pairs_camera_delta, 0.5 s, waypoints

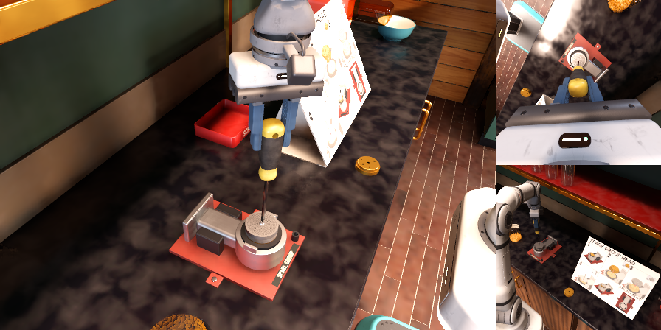R 32 -38 532, -4 77 64, -96 14 -23, 31. Base. Camera 1506, 2 -76 -65

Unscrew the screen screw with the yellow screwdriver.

position x=+1 y=+7 z=+6 rotation rx=-0.8 ry=+18.0 rz=+16.1 grip=-31 | base forward=+0 left=+0 turn_left=+0.0
